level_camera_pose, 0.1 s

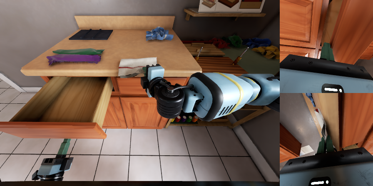R 24 245 349, -27 18 95, 0 98 -18, 4. L -335 468 126, 1 -15 99, -1 -99 -15, 0. Base. Head 0 49. Camera 1157, 0 75 66, 100 0 0
R506561337473518595500598482004 L416617282501485599499401485000 B500500500 E500500

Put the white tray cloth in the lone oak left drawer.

R506561337473518595500598482006 L416615280500481598498402481000 E501500
